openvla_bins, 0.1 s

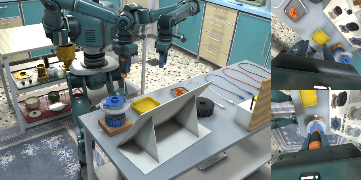R -46 -94 1174, -2 86 51, 69 38 -61, 29. L 135 -131 1328, -3 86 52, -37 47 -80, 46. Base. Camera 822, 2 -86 -51

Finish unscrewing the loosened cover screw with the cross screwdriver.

128 128 128 129 93 107 0 128 128 128 128 128 128 107 128 128 128
